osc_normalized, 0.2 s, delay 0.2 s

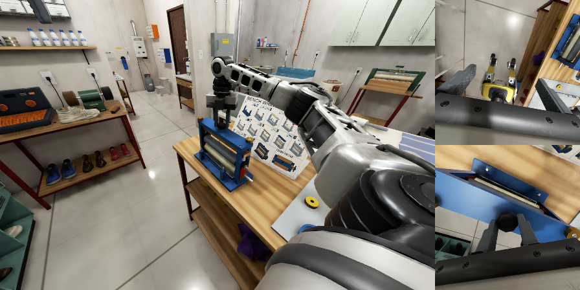R 509 -416 233, -1 1 -100, -83 -55 0, 36. L 403 16 532, 0 0 -100, 0 -100 0, 110. Base. Head -40 34. Camera 107 -56 498, 63 -53 -56, -64 -77 0

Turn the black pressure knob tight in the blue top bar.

[0.001, -0.002, 0.005, 0.005, -0.002, -0.660, 0.43, 0.000, 0.000, 0.000, 0.000, 0.000, 0.000, -1.00, 0.000, 0.000, 0.000, 0.000, 0.000]
